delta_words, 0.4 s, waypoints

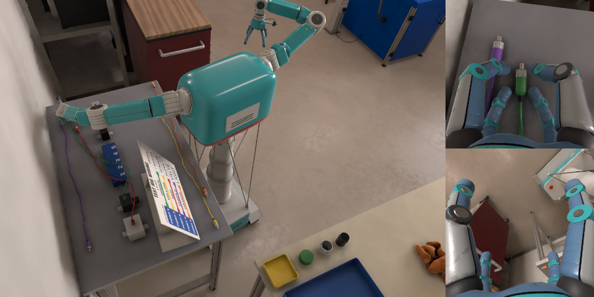R 248 1101 1659, 0 100 0, -82 0 -57, 126, tips 0 -73 123, 72 0 123, 0 72 123, -72 0 123. L -769 1392 1289, -35 74 57, 32 -48 82, 37, tips 0 25 123, 25 0 123, 0 -25 123, -26 0 123. Base. Camera 1419, 5 78 62, 100 -6 0

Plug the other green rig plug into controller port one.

R right 0i500500500 L right 1 down 9 away 1 cw 1 close 16t500491500i492500500m500507500r507500500 B500500500
